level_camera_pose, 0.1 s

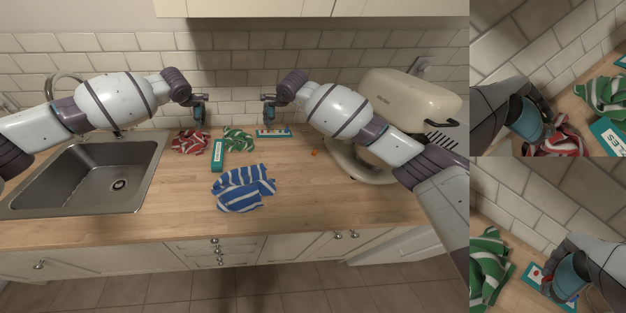R 167 437 679, -1 100 0, -10 0 100, 12, tips 21 39 153, 30 70 155, 6 72 155. L -166 421 649, 0 100 0, -9 0 -100, 12, tips 22 -42 153, 31 -73 154, 5 -76 154. Base. Head -5 45. Camera 1449, 0 71 71, 100 0 0
R542609420499600500490500600012t500500500i500500500m500500500 L459605412500600500491500400012t500500500i500500500m500500500 B500500500 E500500

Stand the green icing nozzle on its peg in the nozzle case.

R540612424499600500490500600000t500511497i500494498m500496498 L458605412500600500491500400000t501490497i499506498m500504498
